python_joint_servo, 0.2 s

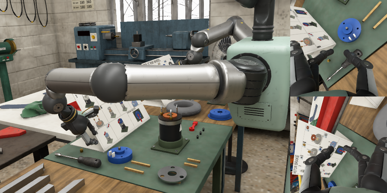R joints 127 59 -120 139 -68 -36 -45, 554 -258 202, 78 -3 -62, -55 -52 -66, 25, tips 0 -22 145, 23 101 131, 0 20 147, -23 100 132. L joints 100 48 -107 73 -67 46 67, 601 247 109, -8 -63 -77, -59 65 -47, 26, tips 0 23 145, 23 -100 132, 0 -21 146, -23 -102 129. Torso joints 666. Base. Camera -50 987 543, 47 -84 -28, -88 -48 -5
right.servo_j([2.222, 1.022, -2.088, 2.431, -1.183, -0.633, -0.787])
right.gripper.move(0.025)
right.move_thumb(0.000, -0.022, 0.145)
right.move_index(0.023, 0.101, 0.131)
right.move_middle(0.000, 0.020, 0.147)
right.move_ring(-0.023, 0.100, 0.132)
left.servo_j([1.745, 0.835, -1.870, 1.268, -1.165, 0.807, 1.168])
left.gripper.move(0.026)
left.move_thumb(0.000, 0.023, 0.145)
left.move_index(0.023, -0.100, 0.132)
left.move_middle(0.000, -0.021, 0.146)
left.move_ring(-0.023, -0.102, 0.129)
torso.move(0.666)
base.move(0.000, 0.000, 0.000)

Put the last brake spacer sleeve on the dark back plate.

right.move_index(0.023, 0.103, 0.129)
right.move_middle(0.000, 0.021, 0.147)
right.move_ring(-0.023, 0.103, 0.128)
left.servo_j([1.779, 0.788, -1.941, 1.249, -1.121, 0.794, 0.921])
left.move_thumb(0.000, 0.022, 0.144)
left.move_index(0.023, -0.104, 0.128)
left.move_middle(0.000, -0.022, 0.147)
